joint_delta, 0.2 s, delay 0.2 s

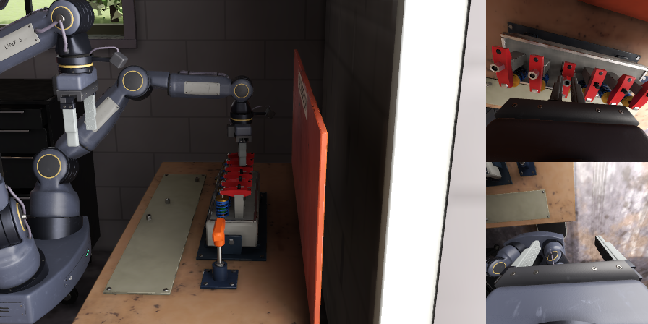R joints -114 15 -118 71 -8 114 -7, 309 -275 437, 0 0 -100, 0 -100 0, 110. L joints 2 43 -2 49 -19 87 5, 604 303 188, 0 0 -100, 13 -99 0, 14. Torso joints 587. Base. Camera 672 -1368 738, -4 95 -32, 100 4 -1

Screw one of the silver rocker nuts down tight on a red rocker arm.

L536503584498442512010486 B500500500
